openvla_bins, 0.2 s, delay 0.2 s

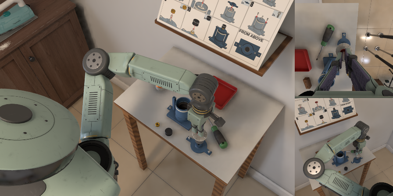R 189 114 1050, 9 57 81, -66 65 -38, 7. Base. Camera 1064, -10 -58 -81

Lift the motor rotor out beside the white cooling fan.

128 132 133 128 128 128 1 128 128 128
